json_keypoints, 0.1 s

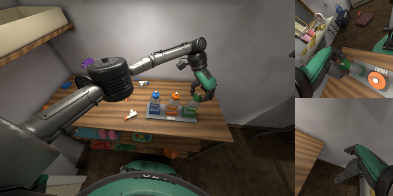R 490 -498 351, 0 0 -100, 99 -17 0, 96, tips 15 -12 123, 21 106 124, 4 106 125, -13 107 122, -28 104 102. L 450 -195 175, -1 0 -100, 66 75 0, 28, tips 16 -25 124, 25 -67 126, 6 -68 125, -10 -43 56, -22 -42 51. Base. Camera 127 8 545, 62 8 -78, 11 -99 -1
{"right": {"points": [490.0, -498.4, 470.6, 432.6, -488.2, 350.8, 546.9, -508.2, 350.5], "thumb": [15.0, -12.0, 123.1], "index": [21.1, 105.6, 124.2], "middle": [4.0, 106.3, 125.3], "ring": [-12.5, 106.7, 121.6], "little": [-28.1, 104.4, 102.2]}, "left": {"points": [450.8, -195.4, 295.4, 465.7, -177.0, 175.3, 434.2, -213.0, 175.5], "thumb": [15.5, -24.5, 124.1], "index": [24.5, -67.0, 125.6], "middle": [5.9, -67.6, 124.9], "ring": [-9.9, -43.0, 56.0], "little": [-21.9, -41.6, 50.7]}, "base": [0.0, 0.0, 0.000]}

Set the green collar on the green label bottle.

{"right": {"points": [489.9, -498.1, 470.8, 432.5, -488.0, 350.9, 546.7, -508.0, 350.7], "thumb": [14.9, -12.0, 123.1]}, "left": {"points": [451.2, -195.7, 295.9, 465.1, -178.6, 175.9, 435.7, -212.1, 176.0], "index": [24.6, -67.0, 125.6], "middle": [5.9, -67.7, 124.9], "ring": [-10.1, -42.8, 55.8], "little": [-21.2, -40.8, 51.3]}}
